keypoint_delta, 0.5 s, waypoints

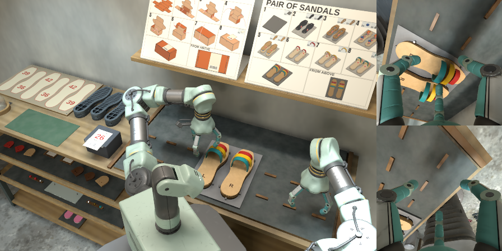R 388 959 711, 0 100 0, -30 0 -95, 93, tips 0 -55 147, 48 28 147, -47 27 147. L 36 947 980, 0 100 0, -56 0 83, 85, tips 0 50 147, 43 -25 146, -44 -25 147. Base. Camera 1076, -1 65 76, 100 2 0

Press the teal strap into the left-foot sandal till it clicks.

R500500501500501493500499502t500500500i500500500m500500500 L487468478517510495526489481t500505500i504498500m496498500 B500500500
